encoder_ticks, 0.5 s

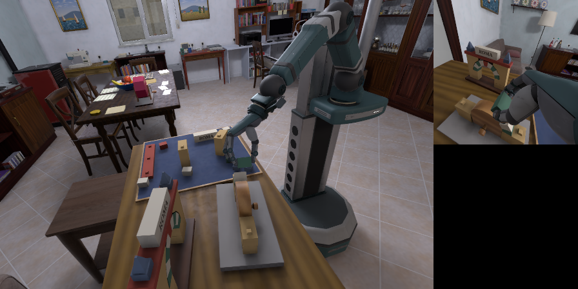R joints 67 35 87 11 46, 371 -640 216, 52 -12 -85, -20 -98 1, 35, tips 15 20 124, 21 70 126, 4 70 125. Torso joints 636. Base. Camera 842 -817 589, -83 18 -53, 27 96 -9
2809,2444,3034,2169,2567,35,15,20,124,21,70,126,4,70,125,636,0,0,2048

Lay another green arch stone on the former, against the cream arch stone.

2821,2492,3052,2102,2579,20,16,35,121,20,59,123,4,66,123,636,0,0,2048
